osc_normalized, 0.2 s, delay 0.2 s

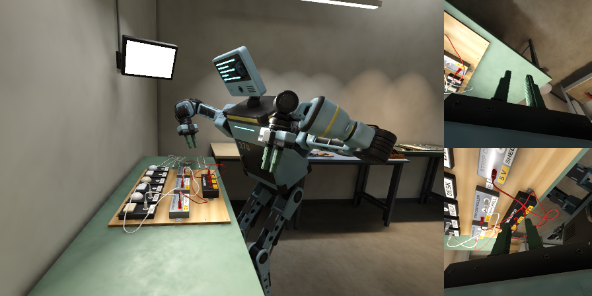R 364 -194 191, -12 48 -87, -96 -26 -1, 27. L 367 418 244, 20 1 -98, -3 100 0, 27. Base. Camera 849 909 443, -51 -83 -21, -86 51 5

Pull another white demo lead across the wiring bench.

[-0.023, -0.382, 0.003, -0.093, -0.018, -0.048, 0.52, 0.000, 0.000, 0.000, 0.000, 0.000, 0.000, 0.52, 0.000, 0.000, 0.000]
